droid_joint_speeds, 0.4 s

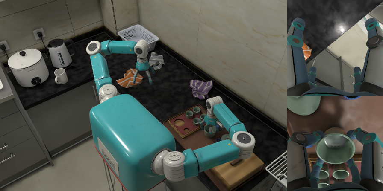R joints 87 41 -76 96 89 -85 -57, 476 -113 53, 0 0 -100, -64 77 0, 60, tips 0 -36 123, 37 0 123, 0 37 123, -37 0 123. L joints 96 95 -62 127 -62 99 -33, 339 331 242, 0 1 -100, 0 -100 -1, 126, tips 0 73 123, 73 0 123, 0 -73 123, -73 0 123. Torso joints 302. Base. Camera -329 -707 1259, 39 61 -69, 81 -59 -7

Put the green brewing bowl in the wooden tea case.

[0.16, 0.03, 0.12, 0.00, 0.17, -0.17, 0.01, 0.64, 0.000, 0.000, 0.000, 0.000, 0.000, 0.000, 0.000, 0.000, 0.000, 0.000, 0.000, 0.000, 0.00, 0.00, 0.00, 0.00, 0.00, 0.00, 0.00, 0.00, 0.000, 0.000, 0.000, 0.000, 0.000, 0.000, 0.000, 0.000, 0.000, 0.000, 0.000, 0.000, 0.001, 0.000, 0.000, 0.000]
